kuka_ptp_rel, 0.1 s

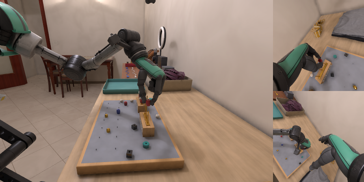R joints 109 19 -59 79 -105 93 -153, 552 4 426, 0 0 -100, 86 52 0, 96, tips 15 -12 123, 21 106 124, 4 106 125, -13 107 122, -28 104 102. L joints 60 19 -35 84 48 -79 8, 613 54 149, -7 -13 -99, -86 50 0, 5, tips 15 -31 124, 16 -58 126, 7 -45 63, -10 -43 56, -22 -42 51. Torso joints 228. Camera 576 -359 319, -1 95 -32, 100 1 1

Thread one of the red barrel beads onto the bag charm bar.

L: PTP_REL {A1 -0.16, A2 0.07, A3 0.00, A4 0.05, A5 -0.01, A6 0.12, A7 -0.04}
L: GRIP(0.0)
